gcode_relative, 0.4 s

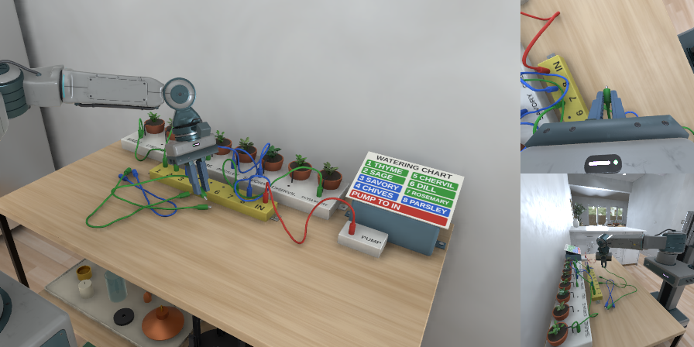R 583 -63 91, -12 -32 -94, -94 33 0, 13. Base. Camera -76 -588 625, 75 42 -51, 51 -86 4

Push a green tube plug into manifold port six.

G91 G1 X11.9 Y8.3 Z9.7 A14.1 B-5.1 C-25.2 S0.3
